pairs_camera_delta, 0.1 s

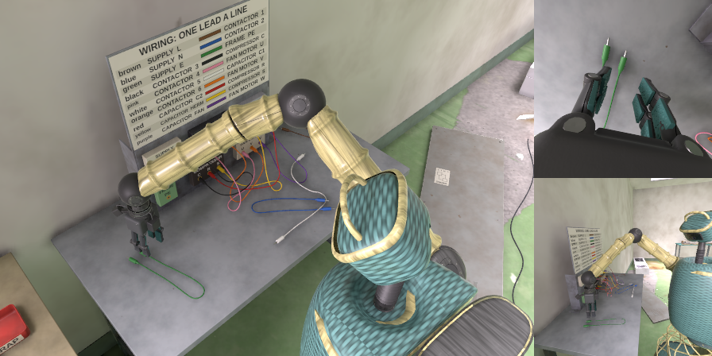R -348 188 1380, -3 69 73, 49 -62 61, 48. Base. Camera 1193, 0 -70 -72

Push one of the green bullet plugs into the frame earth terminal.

position x=-1 y=+10 z=+9 rotation rx=+0.0 ry=+0.4 rz=+0.4 grip=-24 | base forward=+0 left=+0 turn_left=+0.0
